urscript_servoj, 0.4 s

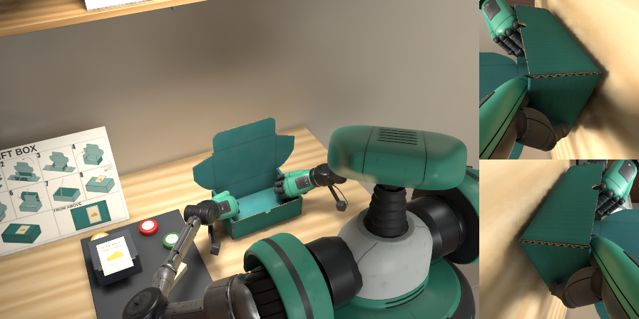R joints 48 50 -62 103 56 -31 -54, 562 -110 898, 71 -5 -70, 6 100 -1, 4, tips 14 38 124, 21 57 123, 4 58 124, -13 58 121, -28 59 110. L joints 48 48 -59 98 68 -33 -69, 572 114 897, 70 -1 -71, 2 100 0, 4, tips 13 -36 123, 22 -55 124, 4 -56 124, -13 -55 122, -28 -57 109. Torso joints 297. Base. Camera -412 477 1912, 72 -32 -61, -43 -90 -4
servoj([0.8375, 0.8739, -1.0826, 1.7944, 0.9751, -0.5431, -0.9355]) # right
rq_move(243) # right
set_thumb([0.014, 0.038, 0.124]) # right
set_index([0.021, 0.057, 0.123]) # right
set_middle([0.004, 0.058, 0.124]) # right
set_ring([-0.013, 0.058, 0.121]) # right
set_little([-0.028, 0.059, 0.110]) # right
servoj([0.8315, 0.8325, -1.0276, 1.7147, 1.1930, -0.5817, -1.2049]) # left
rq_move(243) # left
set_thumb([0.013, -0.036, 0.123]) # left
set_index([0.022, -0.055, 0.124]) # left
set_middle([0.004, -0.056, 0.124]) # left
set_ring([-0.013, -0.055, 0.122]) # left
set_little([-0.028, -0.057, 0.109]) # left
set_torso([0.297])
set_base([0.000, 0.000, 0.0000])

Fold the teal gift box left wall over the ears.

servoj([0.8366, 0.8682, -1.0812, 1.7977, 0.9642, -0.5474, -0.9256]) # right
rq_move(255) # right
set_thumb([0.017, 0.060, 0.114]) # right
set_index([0.021, 0.051, 0.121]) # right
set_middle([0.005, 0.053, 0.123]) # right
set_ring([-0.012, 0.057, 0.121]) # right
set_little([-0.028, 0.059, 0.109]) # right
servoj([0.8291, 0.8357, -1.0264, 1.7179, 1.1990, -0.5774, -1.2073]) # left
rq_move(254) # left
set_thumb([0.015, -0.058, 0.114]) # left
set_index([0.020, -0.047, 0.120]) # left
set_middle([0.004, -0.052, 0.122]) # left
set_ring([-0.012, -0.052, 0.121]) # left
set_little([-0.027, -0.057, 0.109]) # left
set_base([-0.001, 0.008, 0.0019])
